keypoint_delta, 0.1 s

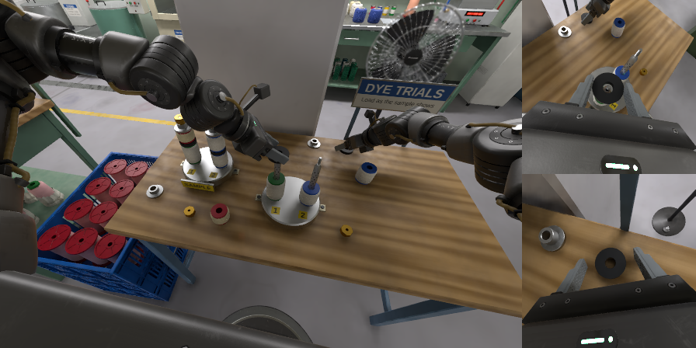R 357 536 624, -20 79 58, 95 0 33, 84. L 43 334 371, 67 71 23, 32 0 -95, 54. Base. Head 11 49. Camera 559, 0 75 66, 100 0 0

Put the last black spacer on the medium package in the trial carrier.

R501505500538500513462501487 L500524498497501512503500493 B500500500
